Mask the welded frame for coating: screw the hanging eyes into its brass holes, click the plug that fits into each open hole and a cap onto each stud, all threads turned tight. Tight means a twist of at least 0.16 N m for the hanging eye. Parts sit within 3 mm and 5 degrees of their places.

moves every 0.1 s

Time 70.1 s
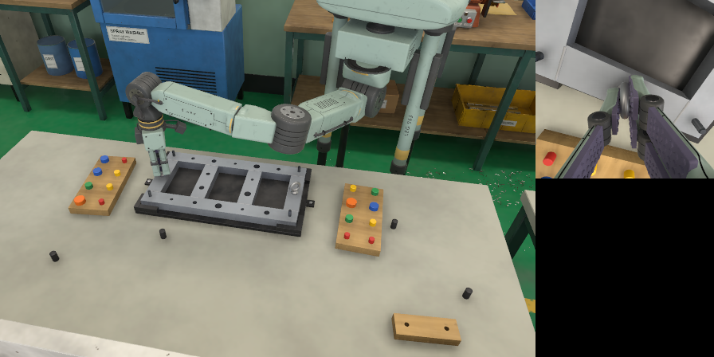C540 R423685476500600500514500401007e510637455

R501499501500513500500
hold
hold
R501499500500497500534
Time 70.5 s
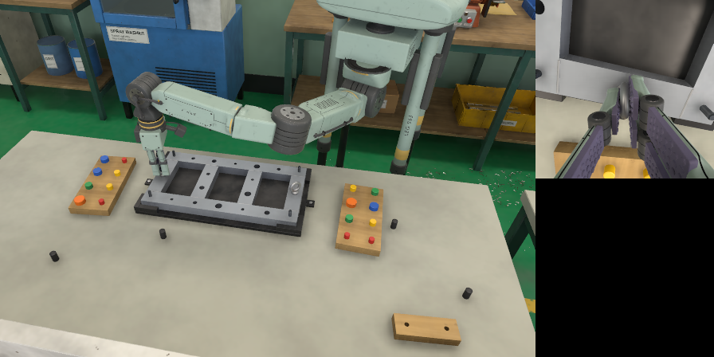C540 R423685476500600500503500400007e510637455

R501499500500493500500
R501500500500486500500
R500501500500478500500
R500501500500465500500
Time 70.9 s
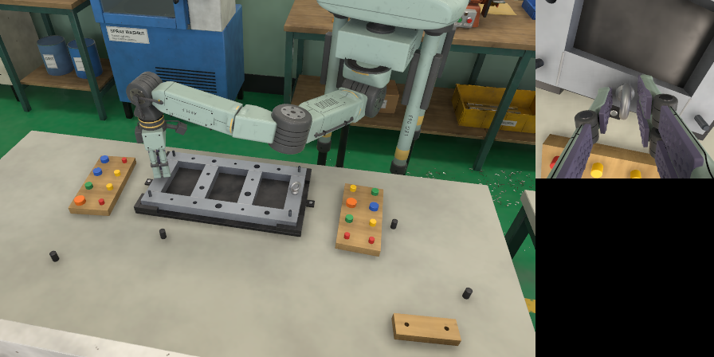C540 R424684476500600500517500401025e511637455

R500500500500454500500
R500500500500449500500
R500500500500448500500
R500500500500448500500
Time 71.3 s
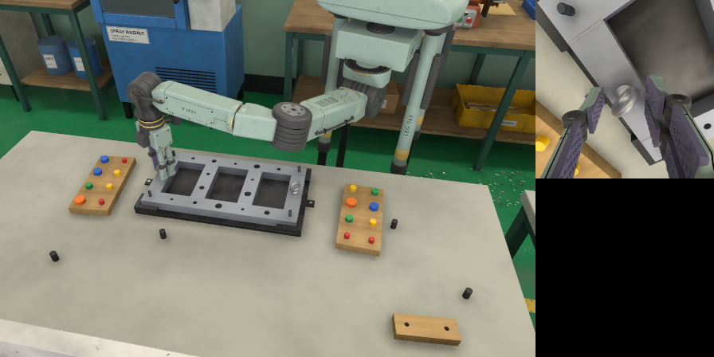C540 R424685476500600500579500439042e511635455

R500499500500448500500
R500500500501449500500
R500500500501448500500e500500500
R500500500500448500500
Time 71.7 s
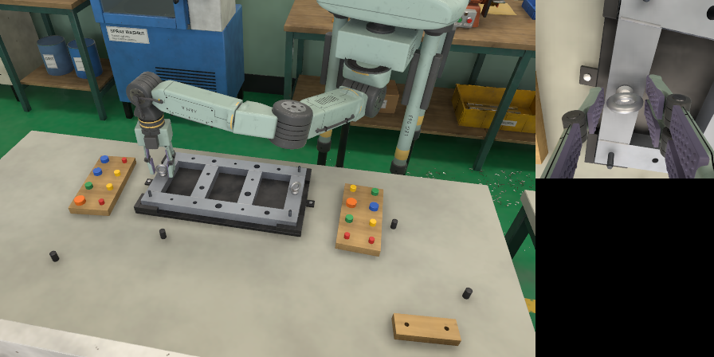C540 R424684476500600500600500510042e511634455

R500500500500449500460
R500500500500448500460
R500500500500452500460
R500500500500470500500
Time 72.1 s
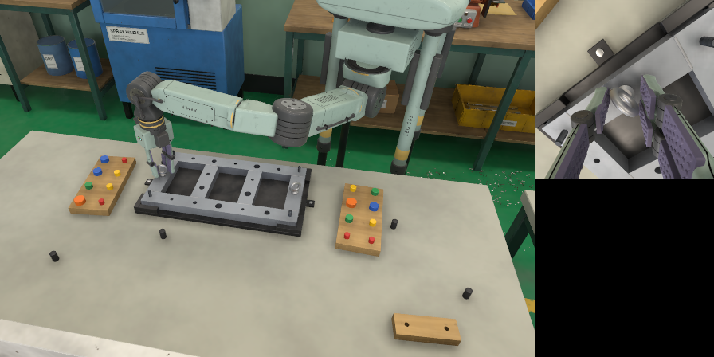C540 R424684476500600500568500574027e511633456

R500500500500492500500
R500500500500506500500
R500500500500512500500
R500500500500521500500
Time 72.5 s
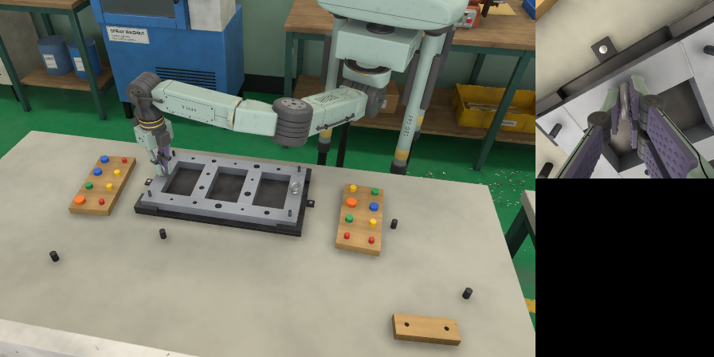C540 R424685476500600500567500574008e511633456

R500500500500531500500
R500500501500541500500
R500500501500547500500
R500500501500551500500
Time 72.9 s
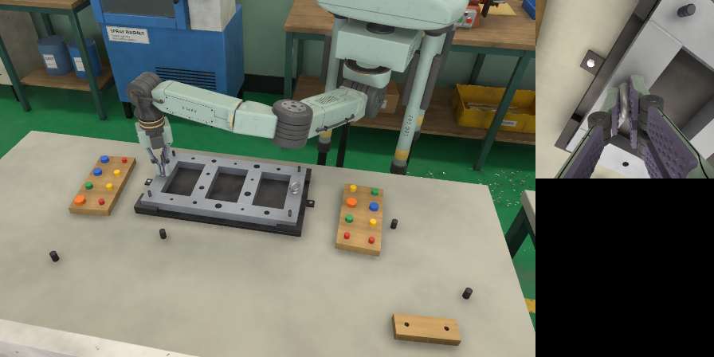C540 R424685476500600500593500537007e511634455

R500500501500552500500
R500500501500552500500
R500500501500552500500
R500500501500552500500
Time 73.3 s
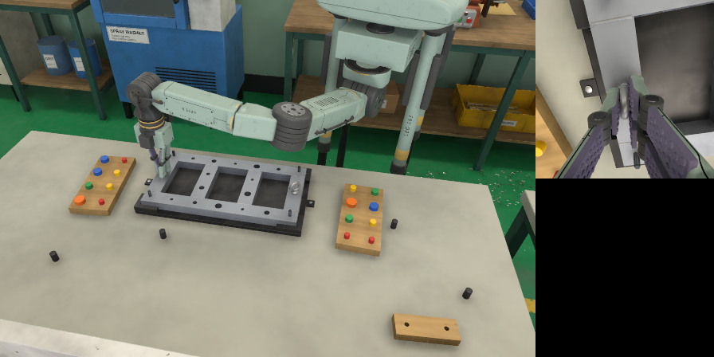C540 R424685476500600500593500464007e511636455

R500500501500551500500
R500500501500543500500
R500500501500533500500
R500500501500525500500
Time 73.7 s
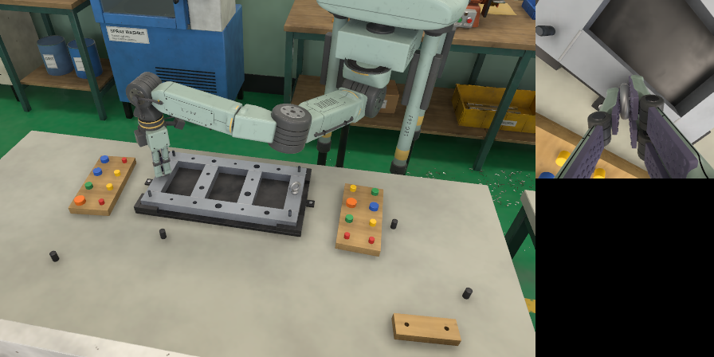C540 R424685476500600500552500414007e511637455

R500500501500519500500
R500499500500511500500
R501499500500505500500
hold
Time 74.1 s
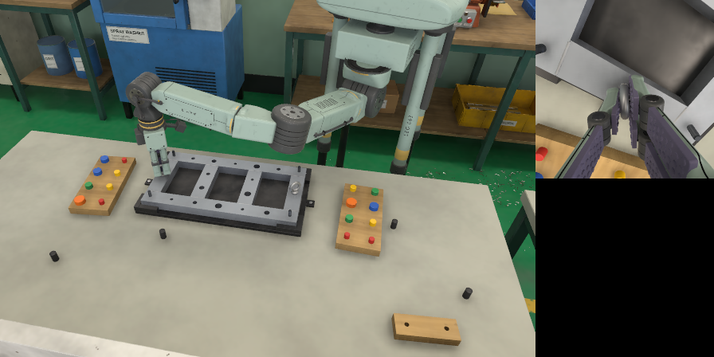C540 R423685476500600500532500405008e511637455

hold
R500500501500502500510
R500500501500502500509
hold
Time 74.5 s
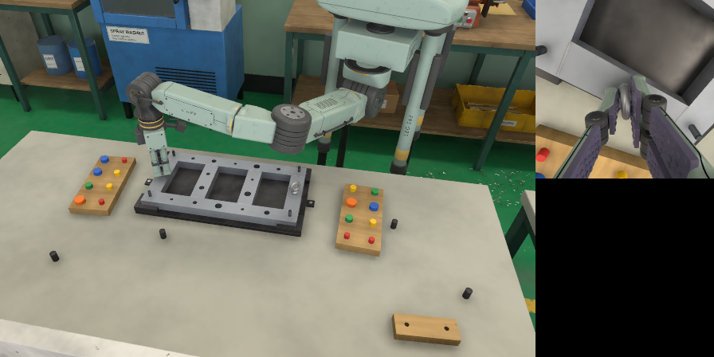C540 R424685476500600500531500405011e510637455

hold
R500494499500500500516
R500483499
R500475500
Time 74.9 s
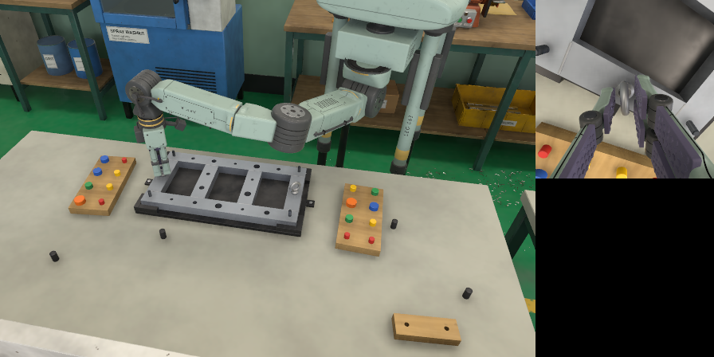C540 R423682476500600500531500405022e510636455

R501474501
R500482500
R500490499
hold
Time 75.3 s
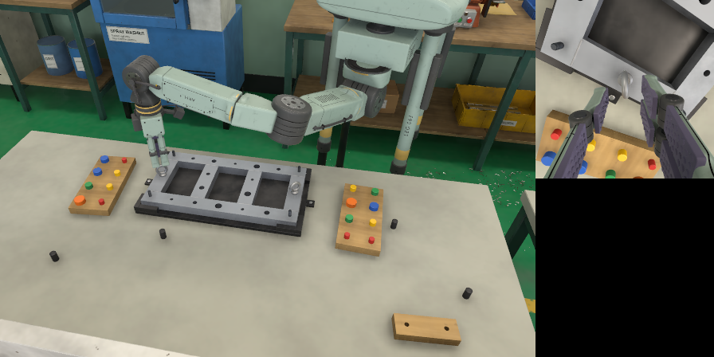C540 R424674476500600500531500405033e510632457

hold
hold
B500498500
B500495500
B499489500
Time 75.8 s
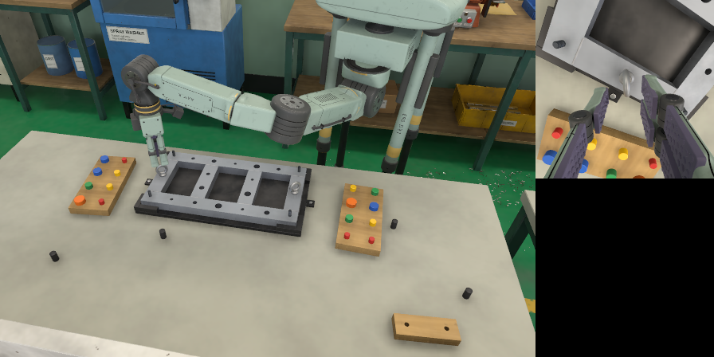C540 R423674477500600500531500405033e509632457

B499483500
B499477500
B498472501
B498467501
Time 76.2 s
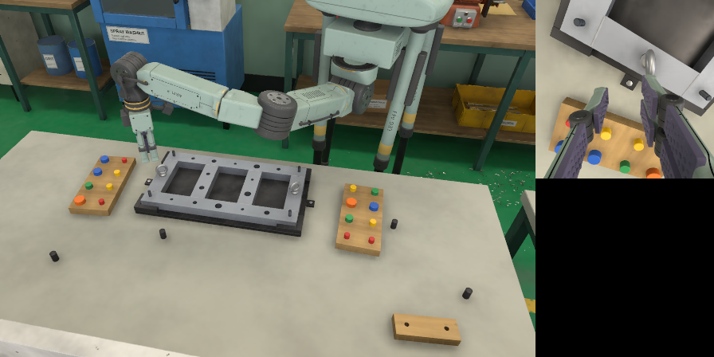C540 R414674482500600500531500405033e502632462

B498465500
B498461500
B498459501
B498457501
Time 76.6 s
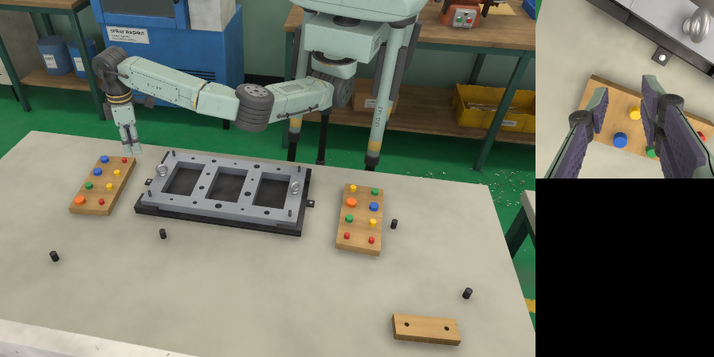C540 R402674489500600500531500405033e489632470

B497456501
B497457500
B498458500
B498460501
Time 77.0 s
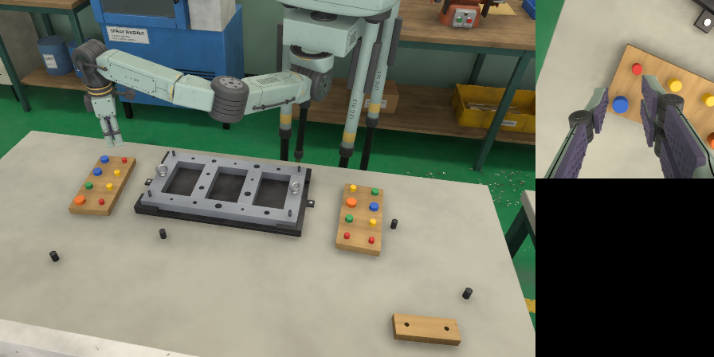C540 R385674500500600500531500405033e473632480

B498462501
B498464500
B498469500
B498474500
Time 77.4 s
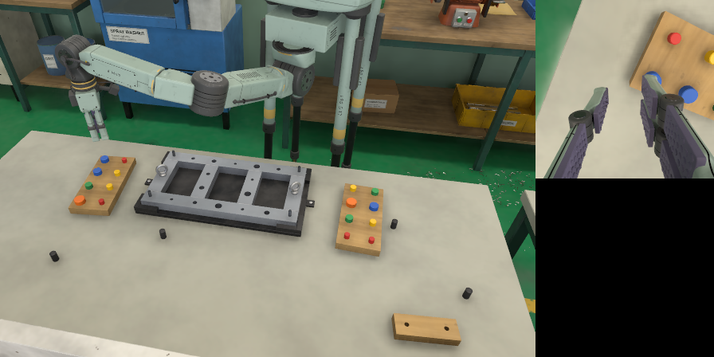C540 R374674506500600500531500405033e460632487

B499479501
B500485500
B500490500
hold
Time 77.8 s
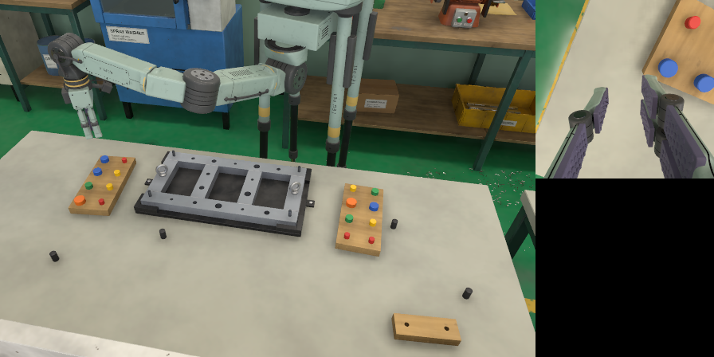C540 R368674510500600500531500405033e454632491

hold
hold
hold
hold
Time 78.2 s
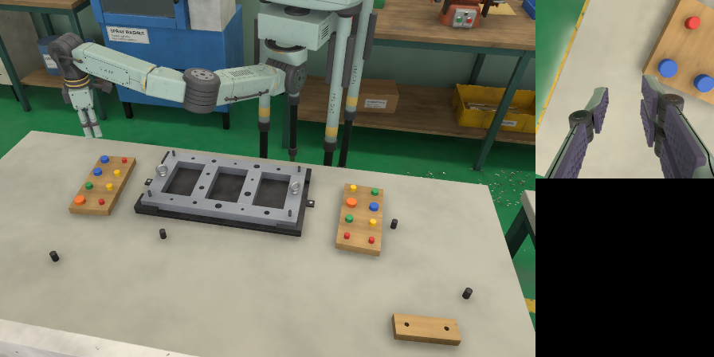C540 R368674510500600500531500405033e454632491

R505496493500486500500
R512493484500472500500
R520495473500465500500
R526501466500465500500
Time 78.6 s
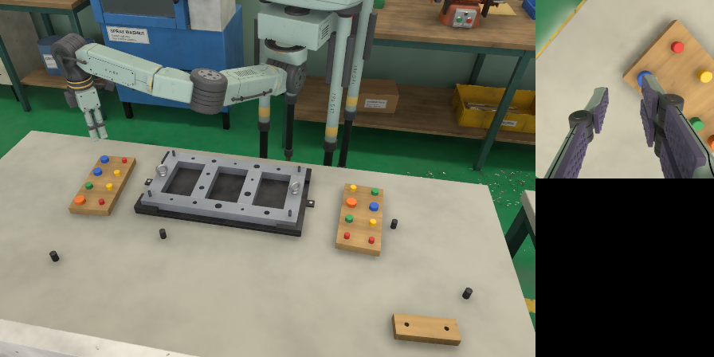C540 R374672502499600500565500424033e459630487

R529507460500465499500
R530511459500465499500
R528516462500465499500
R525520467500467500500
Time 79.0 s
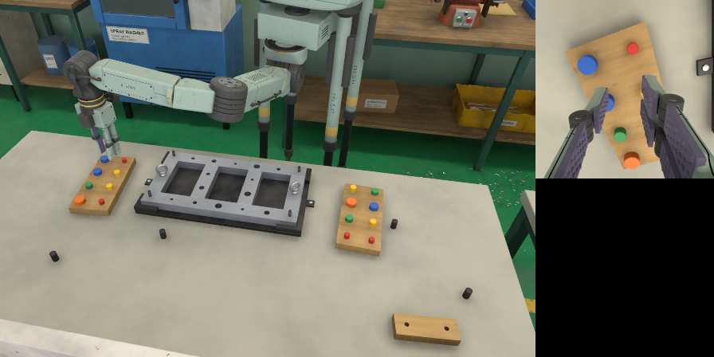C540 R385677486500600500594500465033e473631479

R517522477500471500500
R509520488500477500500
R503512496500487500500
hold
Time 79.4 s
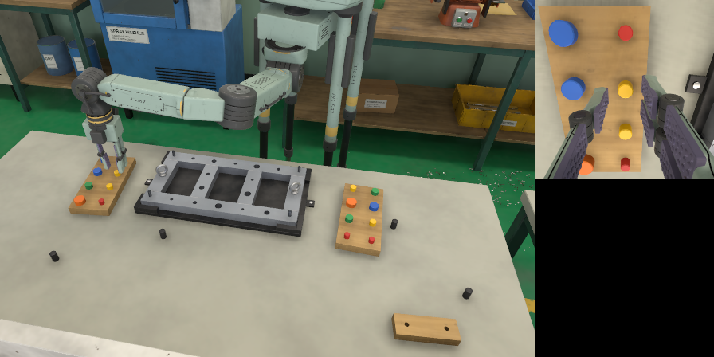C540 R389684481500600500600500492033e479634475

hold
hold
R500509500
R500517499500500500467
R500516499
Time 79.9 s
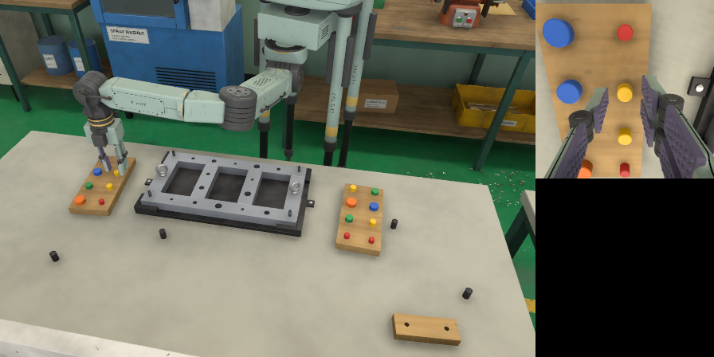C540 R389688481500600500600500491033e479636475

R500508500
hold
hold
hold
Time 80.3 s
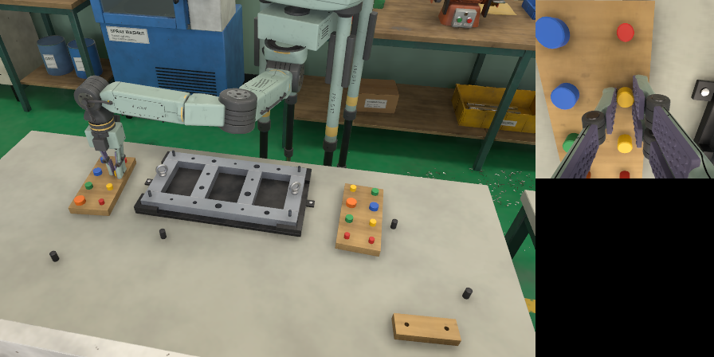C540 R389690481500600500600500491015e479637474

hold
hold
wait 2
R500500499
hold
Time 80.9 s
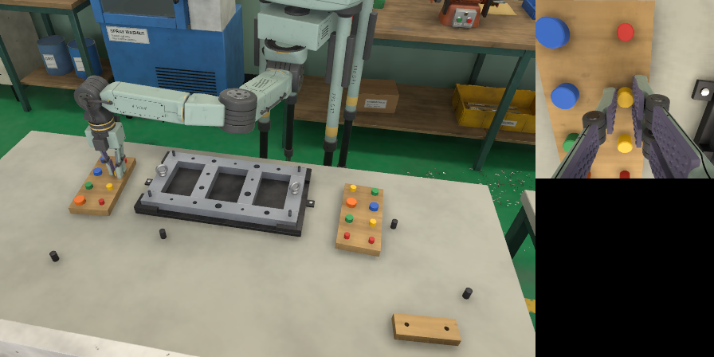C540 R389690481500600500600500491015e479637474

hold
hold
R500490500
R502479500
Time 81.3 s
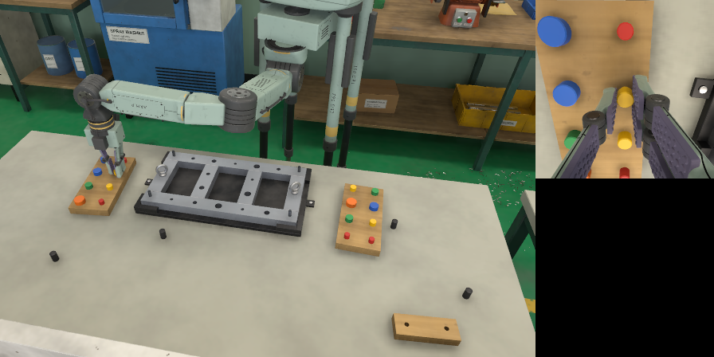C540 R389687481500600500600500492015e479636474

R512473503
R524475507
R537479510
R547482513
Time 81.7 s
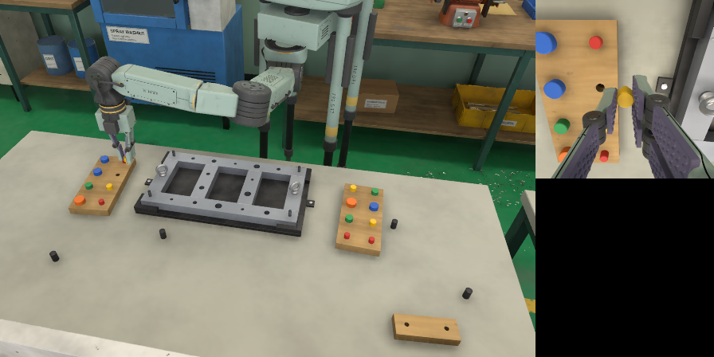C540 R401677484499600499600501492015e487631473

R552487514
R554491514
R554494515
R554496515
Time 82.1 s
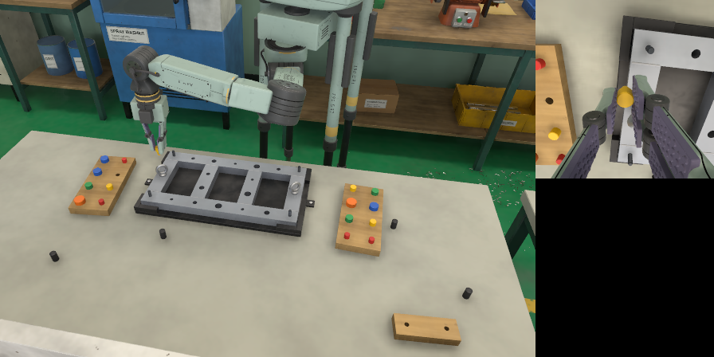C540 R420674489499600499600501492015e508628470

R552500515
R549504513
R538509510
R526512507
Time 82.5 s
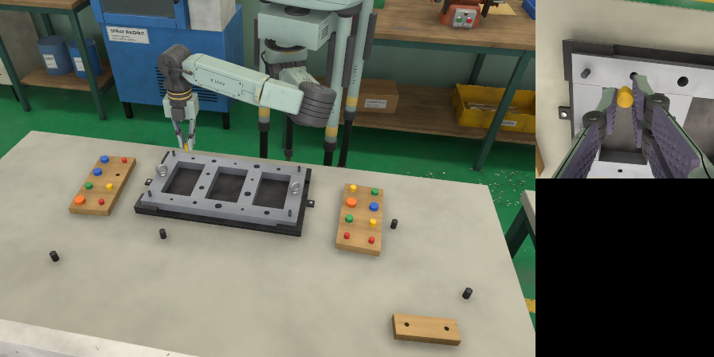C540 R441676495499600499600501491015e526630470

R512509504
hold
hold
hold
R499508500
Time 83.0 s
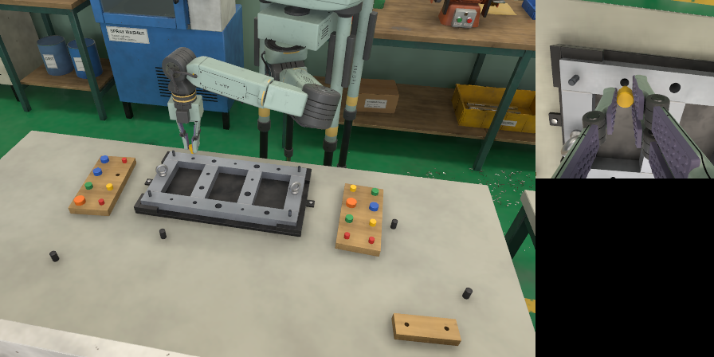C540 R443677495500600500600500491015e528631471

R499515500
R500517500
R500514500
R500511500
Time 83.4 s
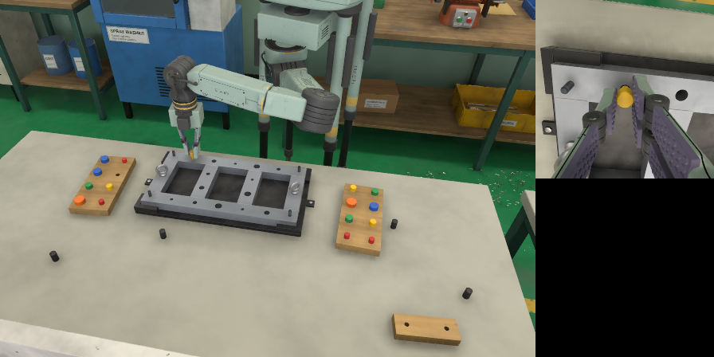C540 R443683495500600500600500491015e529634470

R500509500
R500508500
R500508500
R500510500
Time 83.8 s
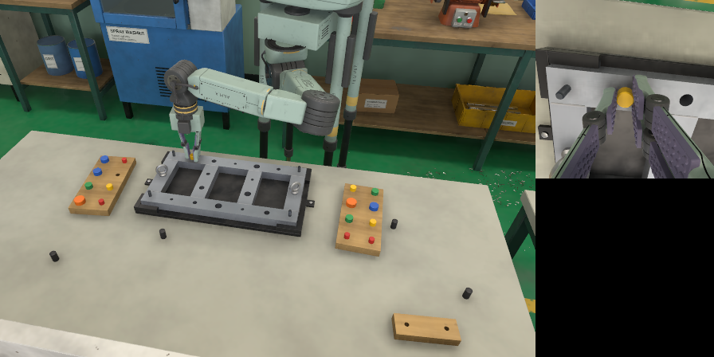C540 R442686495500600500600500491015e529635470

R500512500
R500512500
hold
hold
R500505500
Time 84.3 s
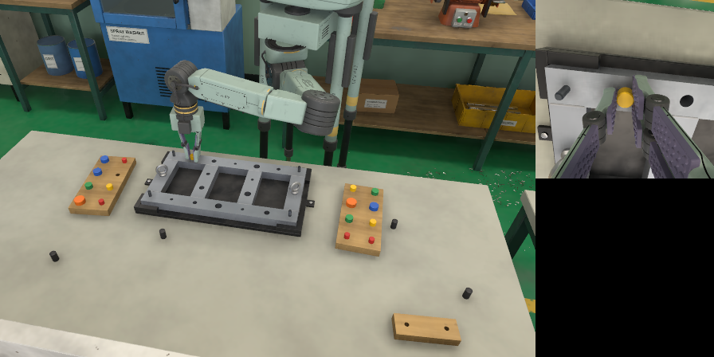C540 R443686495499600500600500492015e529635470

R500499500
R500498500
hold
hold
R500497500500501500510
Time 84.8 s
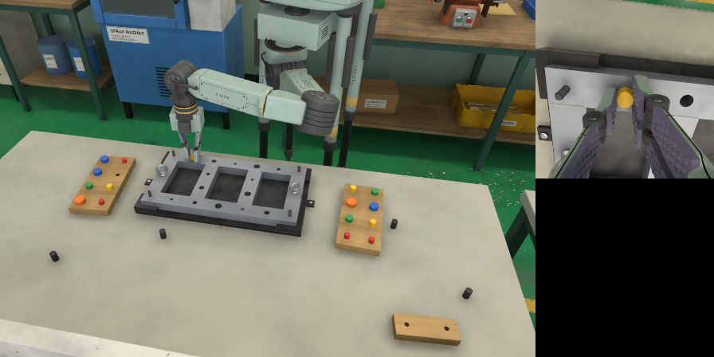C540 R442686495500600500600500492015e529635470

R500497500500500500509
hold
hold
R500496500500500499512
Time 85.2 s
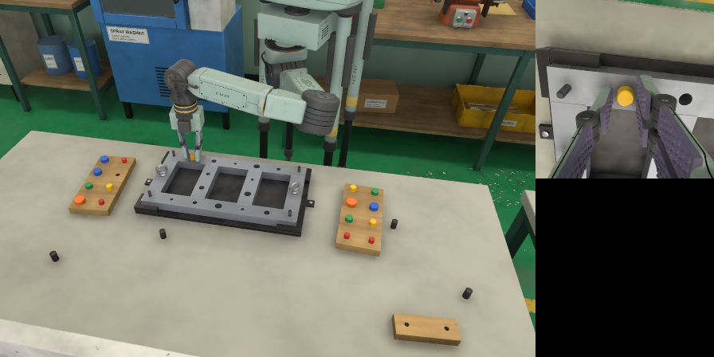C540 R442685495500600500600500491024e529635470

R499486500
R492479497
R480476492
R467481487
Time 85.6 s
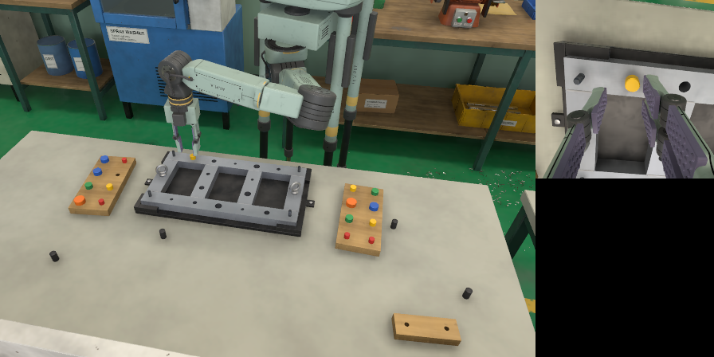C540 R439678494500600500600500491036e525631470

R458487483
R454493481
R452497480500500501500
R451500480
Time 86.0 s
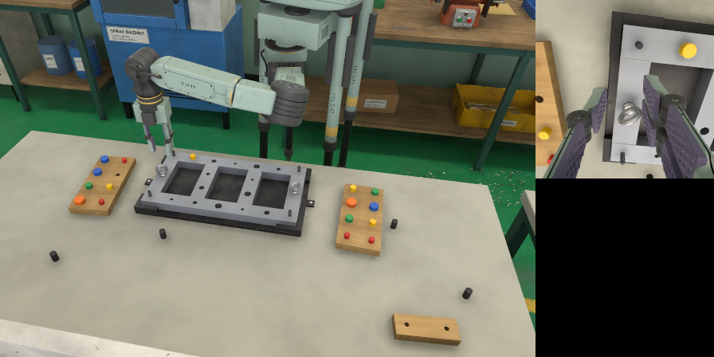C540 R420674486501600501600499491036e507628470

R452503481
R452504481
R452506481
R452508480
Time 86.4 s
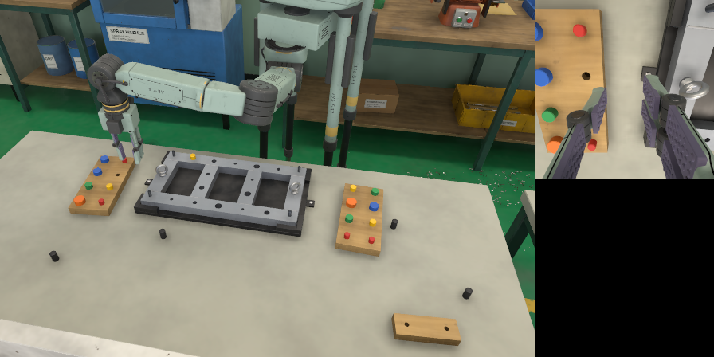C540 R400675478501600501600499491036e489630473

R452510480
R454512481
R454514481
R461516484
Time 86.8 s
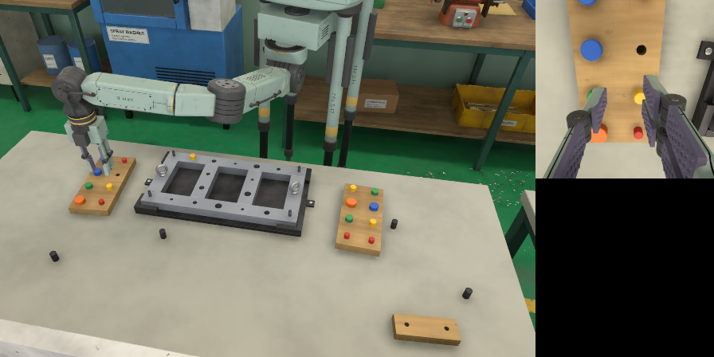C540 R381679470501600501600499491036e469633480

R473517488
R485513493
R494506496
R498502499
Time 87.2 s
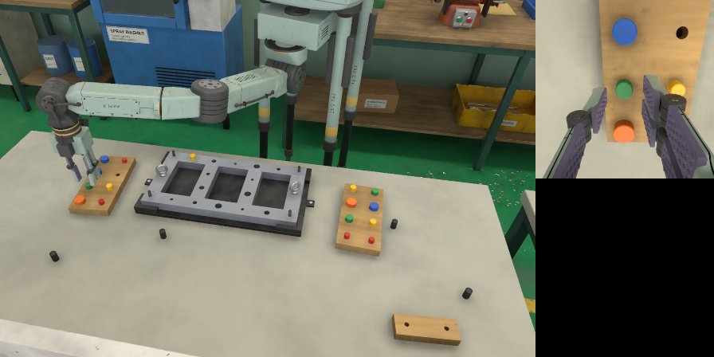C540 R373684467500600501600500491036e461636485

hold
hold
R500510500
R500518500500500500464
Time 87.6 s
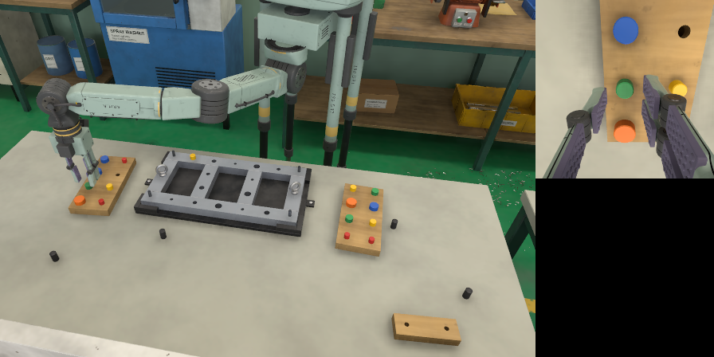C540 R373684467500600500600500491036e461636484

R500516499
R500508500
R500502500
hold
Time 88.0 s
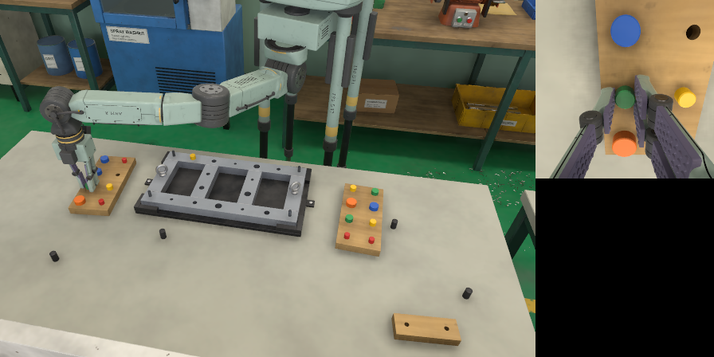C540 R373690467500600500600500491019e462638484

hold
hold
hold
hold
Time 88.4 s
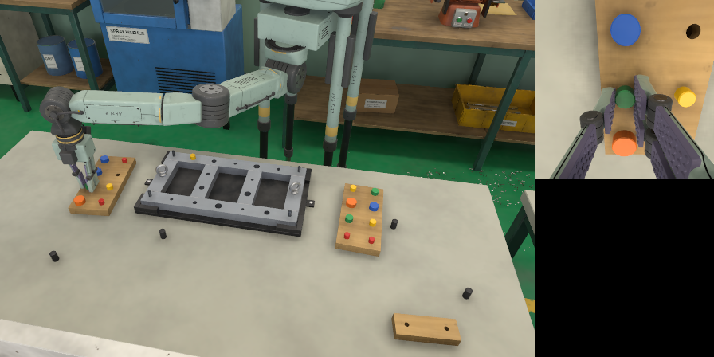C540 R373690467500600500600500491018e461638484

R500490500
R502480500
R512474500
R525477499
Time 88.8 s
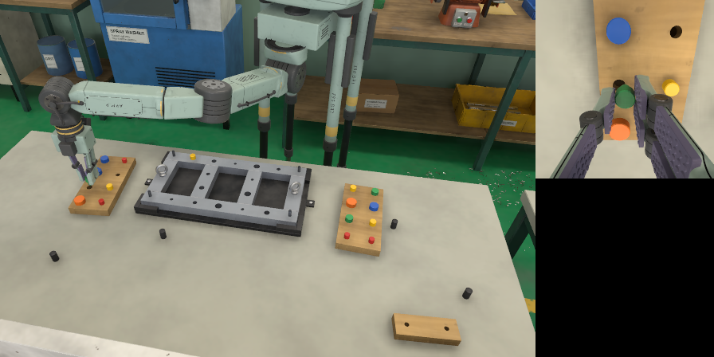C540 R375683467500600500600500491019e463635483

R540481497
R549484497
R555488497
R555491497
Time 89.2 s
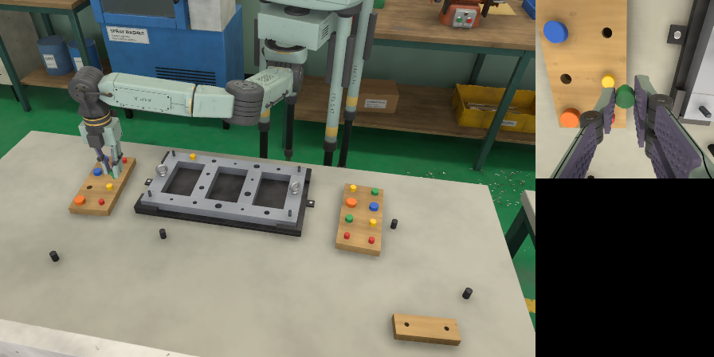C540 R397676466499600499600501491019e483631474

R556494496
R555495497
R556496497
R557497497
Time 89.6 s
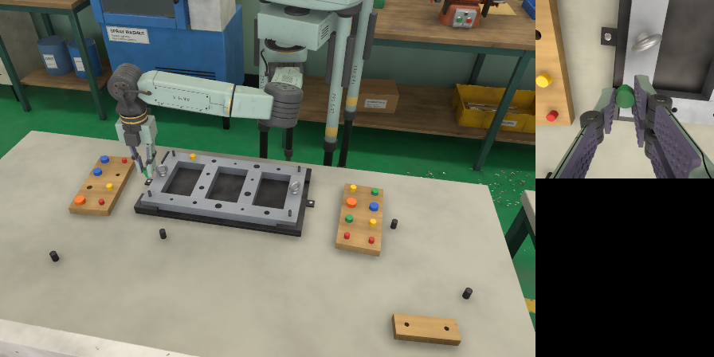C540 R420674465499600499600501491018e506629470

R556499497
R555501497
R555503496
R552505496e550495511
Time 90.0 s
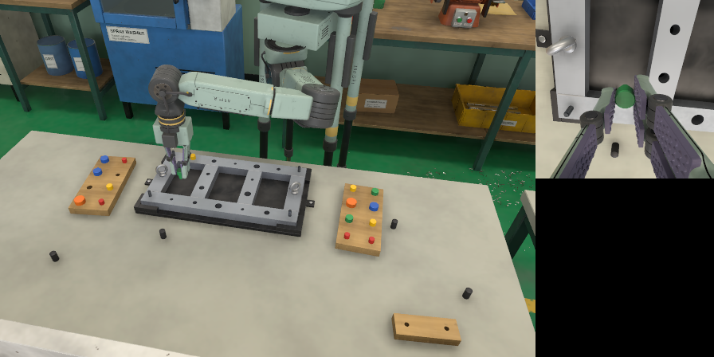C540 R443674463499600500600501491018e529631471

R542508497e541493512
R529510499e527498509
R513507500
hold
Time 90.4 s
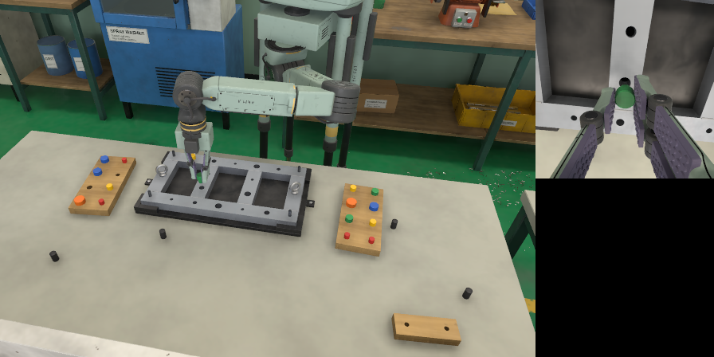C540 R453677463500600500600500491018e542630475

R500500500
hold
hold
hold
R500507500
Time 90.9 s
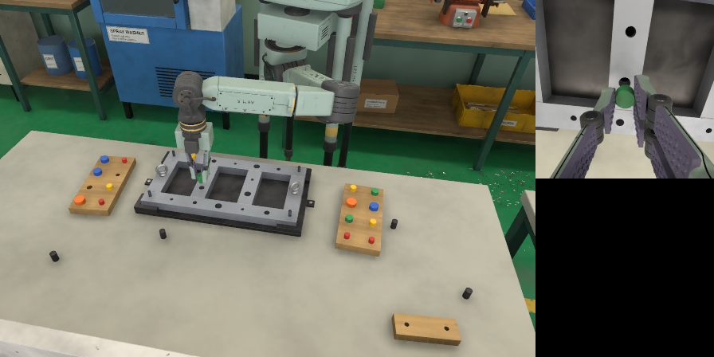C540 R453678463500600500600500491018e542630474

R500514500
R500517500
R500515500
R500511500
